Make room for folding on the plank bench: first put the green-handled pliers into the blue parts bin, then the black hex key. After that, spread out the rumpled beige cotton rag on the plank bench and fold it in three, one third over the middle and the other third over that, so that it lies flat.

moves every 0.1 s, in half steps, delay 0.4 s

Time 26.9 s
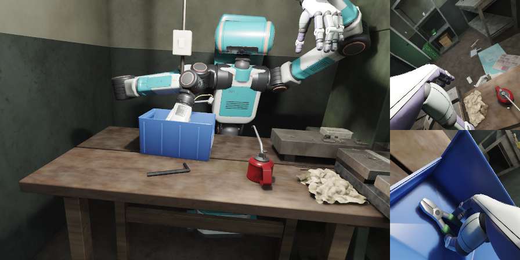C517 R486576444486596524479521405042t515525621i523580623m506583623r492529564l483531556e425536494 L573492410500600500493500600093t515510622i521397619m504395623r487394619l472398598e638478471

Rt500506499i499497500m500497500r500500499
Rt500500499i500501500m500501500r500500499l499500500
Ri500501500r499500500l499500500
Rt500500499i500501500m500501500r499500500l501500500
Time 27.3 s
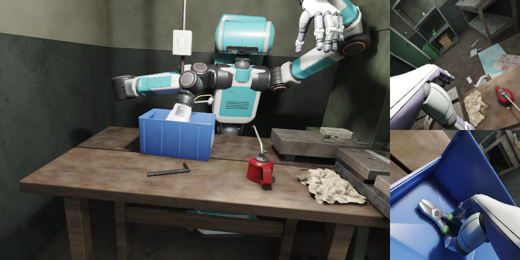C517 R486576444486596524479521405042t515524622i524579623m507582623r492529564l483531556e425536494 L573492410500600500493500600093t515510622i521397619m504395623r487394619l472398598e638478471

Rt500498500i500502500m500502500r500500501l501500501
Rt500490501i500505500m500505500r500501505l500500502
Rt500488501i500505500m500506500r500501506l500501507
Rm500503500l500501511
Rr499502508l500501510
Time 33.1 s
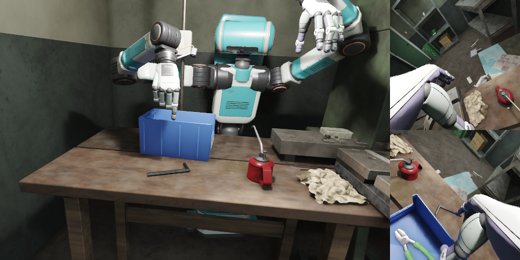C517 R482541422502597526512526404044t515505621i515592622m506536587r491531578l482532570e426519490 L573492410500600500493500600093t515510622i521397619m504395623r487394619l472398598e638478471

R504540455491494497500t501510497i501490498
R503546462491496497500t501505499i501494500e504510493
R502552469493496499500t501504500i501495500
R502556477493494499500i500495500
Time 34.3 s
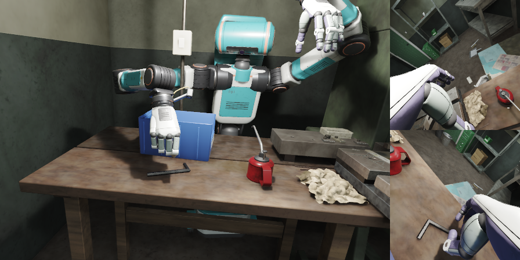C517 R484570398504599513524512404008t518528604i518565605m506536587r491531578l482532570e430528483 L573492410500600500493500600093t515510622i521397619m504395623r487394619l472398598e638478471

hold
hold
hold
hold
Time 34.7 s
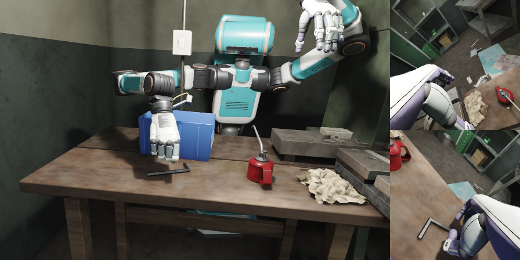C517 R484573398504599512524511403007t518529604i518566605m506536587r491531578l482532570e429529483 L573492410500600500493500600093t515510622i521397619m504395623r487394619l472398598e638478471

R500496500
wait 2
R500506503
R500516503
R500524500
R500526500
R500526500
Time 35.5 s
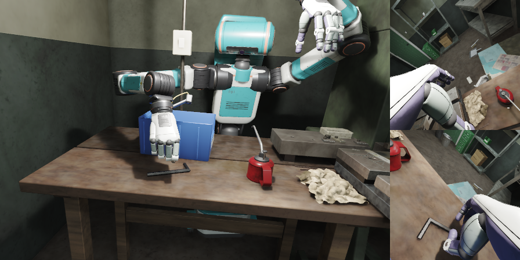C517 R484573398504599512524511403007t518529604i518566605m506536587r491531578l482532570e429529483 L573492410500600500493500600093t515510622i521397619m504395623r487394619l472398598e638478471

R500526500
R500524500
R500518500
R500508500
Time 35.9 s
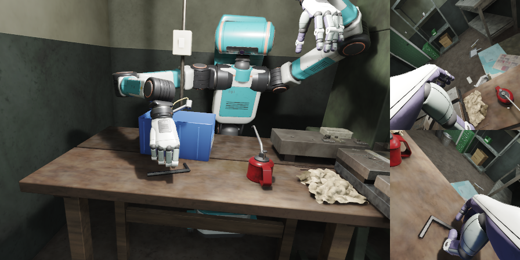C517 R485577398504599512524511403007t518529604i518566605m506536587r491531578l482532570e429531484 L573492410500600500493500600093t515510622i521397619m504395623r487394619l472398598e638478471

hold
hold
hold
R499500501
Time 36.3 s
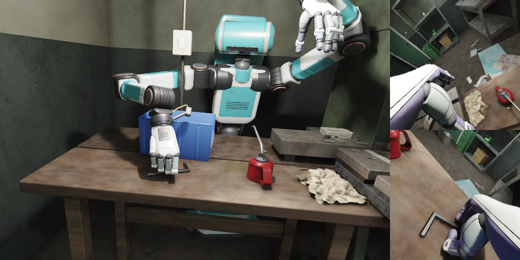C517 R484583398504599512524511403007t518529604i518566605m506536587r491531578l482532570e429533484 L573492410500600500493500600093t515510622i521397619m504395623r487394619l472398598e638478471

hold
R501500501
hold
hold
Ri500500501
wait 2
Rt500503500i500497500
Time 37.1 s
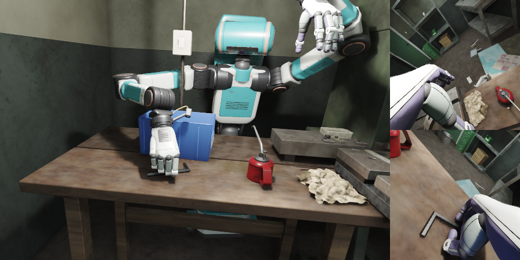C517 R485583398504599512524511403007t518529604i518566605m506536587r491531578l482532570e429533484 L573492410500600500493500600093t515510622i521397619m504395623r487394619l472398598e638478471

Rt500505500i501495499
R499502501
Ri501495499
Rt500502500i501496499
R500498500t500502500i500496499
Rt500502500i500496499
Rt500503500i500496499
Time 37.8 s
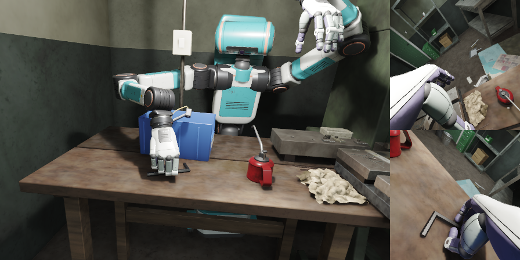C517 R484583398504599512524511403001t518533604i519561604m506536587r491531578l482532570e429533484 L573492410500600500493500600093t515510622i521397619m504395623r487394619l472398598e638478471

Rt500504500i500498500
R500500500t500501499i500499499
R500502500t501503497i501497498m500499497r500499497l501500498
Rm500498496r500499496l501499497
R501502501t500504498i501496498m500498496r500499496l501499496
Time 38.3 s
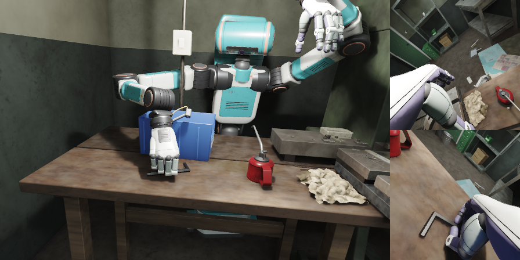C517 R484583398504599512524511403000t518536604i519557603m506536587r491531578l482532570e429533484 L573492410500600500493500600093t515510622i521397619m504395623r487394619l472398598e638478471

R501504501t500504498i501495498m500498496r500499496l501499497
Rt500505498m500498496r500499496l501500497
Rt500505497i500494497m500499496r500499496l501500497
Rt500506497i500494497m500499496r500499496l501500497
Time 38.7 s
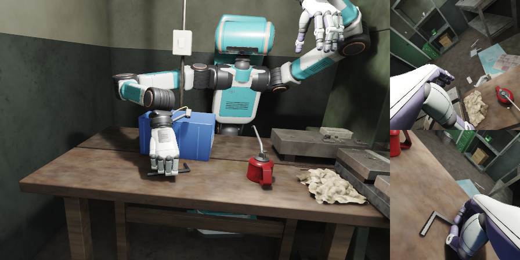C517 R484583398504599512524511403000t518537604i520556603m506535584r491530576l482532568e429533484 L573492410500600500493500600093t515510622i521397619m504395623r487394619l472398598e638478471

Rt501507496m500499496r500499496l501500497
Ri502493496m500499496r500499496l501500497
R499502501t501508495i502492495m500500496r500500496l501500497
hold
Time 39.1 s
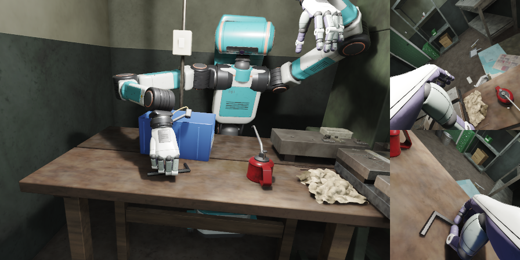C517 R485584398504599512524510403000t518538604i519555603m506533579r492529572l483531564e430533484 L573492410500600500493500600093t515510622i521397619m504395623r487394619l472398598e638478471

Rt500509494m500500497r500500497l501500498
Ri498492495m500500497r500500496
hold
hold
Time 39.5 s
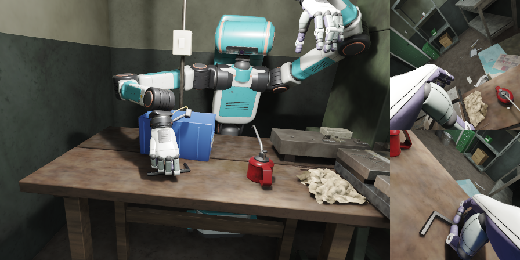C517 R484584398504599512524511403000t519538604i522555603m506533574r492529568l483531560e429533484 L573492410500600500493500600093t515510622i521397619m504395623r487394619l472398598e638478471

hold
R499496501
R499490501
R500482500
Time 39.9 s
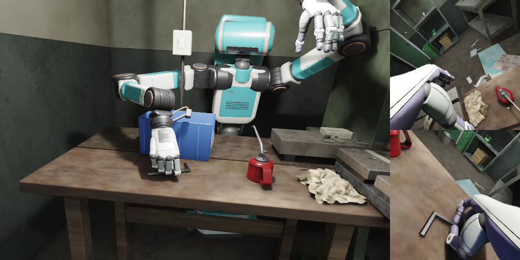C517 R485583398504599512524511403000t518538604i522555603m507533571r492528565l483531557e429533484 L573492410500600500493500600093t515510622i521397619m504395623r487394619l472398598e638478471

R500478500t502509494m500500499r500500498l500500499
R500476500
R500476500
R501476501
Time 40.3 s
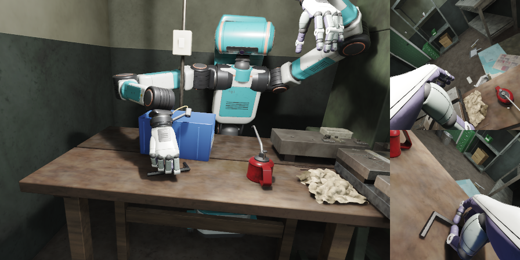C517 R484583398504599512524511403000t518538604i522555603m507533571r492528565l483531557e429533484 L573492410500600500493500600093t515510622i521397619m504395623r487394619l472398598e638478471

R501478501
R500482500
R500484500
hold
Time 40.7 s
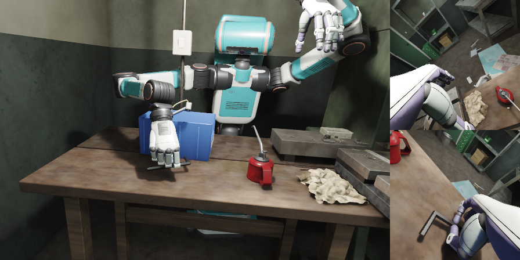C517 R484578398504599512524511403000t518538604i522555603m507533570r492528564l483531556e429532484 L573492410500600500493500600093t515510622i521397619m504395623r487394619l472398598e638478471

hold
hold
R497486503500502497500
R495470509500504492500
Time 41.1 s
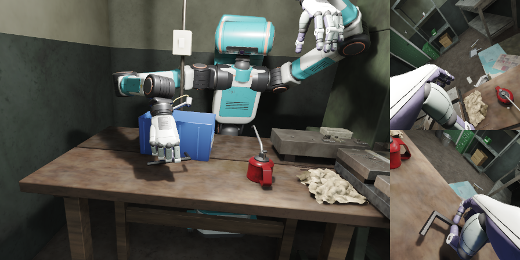C517 R484574398504599512524511403000t518538604i522555603m507533570r492528564l483531556e429531483 L573492410500600500493500600093t515510622i521397619m504395623r487394619l472398598e638478471

R489448514501508487500
R486430520504514481500
R484416529506516479500
R487414540511516483500t502510493l501500501e485470527
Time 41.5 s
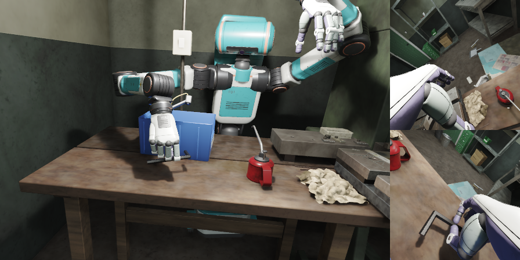C517 R484572398506599512523510403000t518538604i522555603m507533570r492528564l483531556e429530484 L573492410500600500493500600093t515510622i521397619m504395623r487394619l472398598e638478471

R499424557515514490500
R508440573518512498500
R508452585514512500500
R504458592507516496500
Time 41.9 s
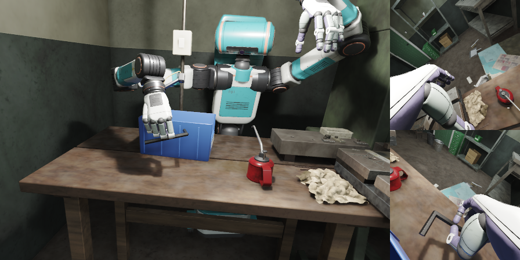C517 R481557404521597514514511402000t518538604i522555603m507533570r492528564l483531556e426527489 L573492410500600500493500600093t515510622i521397619m504395623r487394619l472398598e638478471

R502464598503520494500
R502476598503520494500
R500504591507518501500
R500536576512514508500
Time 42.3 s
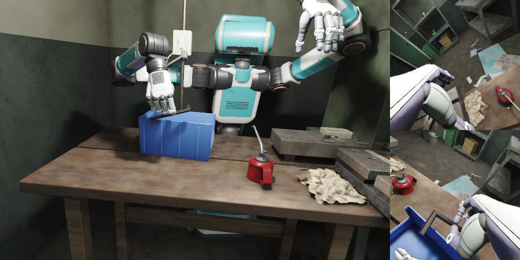C517 R483544420526594521504521402000t519538604i522555603m507533570r493528564l483531556e423521496 L573492410500600500493500600093t515510622i521397619m504395623r487394619l472398598e638478471

R503564549512508514500
R504580525512502517500
R505580510508500515500
R504572501503498514500
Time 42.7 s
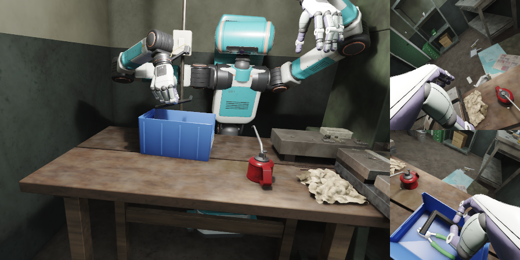C517 R483542441530593520490523403000t519538604i522555603m507533570r493528564l483531556e418519512 L573492410500600500493500600093t515510622i521397619m504395623r487394619l472398598e638478471

R503562500500498511500
R503556500499498510500
R503550500497498509500
R503544500497498506500t503510493i499493496
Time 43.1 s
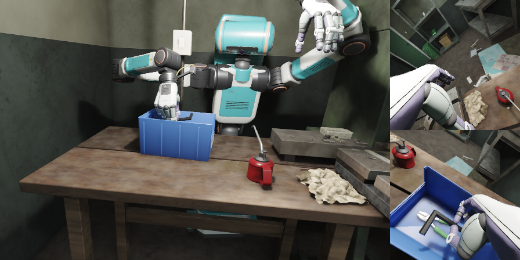C517 R483559446520595525485528405000t519538604i522555603m507533570r493528564l483531556e418520515 L573492410500600500493500600093t515510622i521397619m504395623r487394619l472398598e638478471

R503538500497500506500
R503534500497500506500
R503524500i501494497
R501516499499498501500
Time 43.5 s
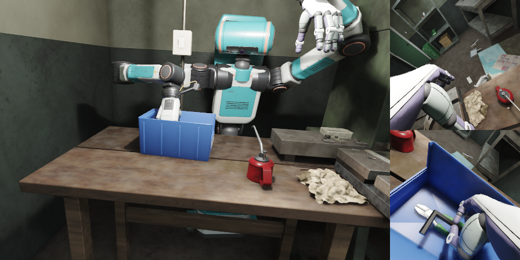C517 R484571446512596525484527405000t519538604i521555603m507533570r493528564l483531556e418522512 L573492410500600500493500600093t515510622i521397619m504395623r487394619l472398598e638478471

R500508500499500501500
hold
hold
hold
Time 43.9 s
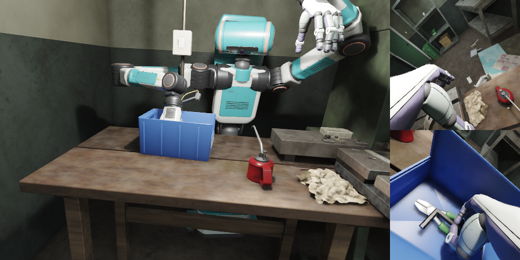C517 R484578445509597524484525404000t520538604i519555603m507533570r493528564l483531556e418524511 L573492410500600500493500600093t515510622i521397619m504395623r487394619l472398598e638478471

Rt500505497i500497499
Rt499500500i500501500r500500501l499500500
Rt500499500r500500501l500500501
Rr500500499l501500500
Rt501499500i500501500r500500499l501500500
